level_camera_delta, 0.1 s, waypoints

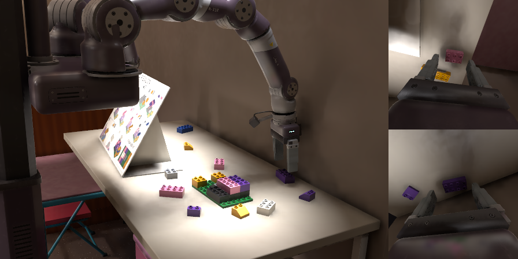R 276 422 1175, 10 99 3, -21 -1 98, 86. L -253 421 1707, 0 100 0, -46 0 89, 67. Base. Camera 481, 0 27 96, 100 -2 0

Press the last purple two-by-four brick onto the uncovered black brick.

R500499501500500501500 L500500500500500500500 B499500500
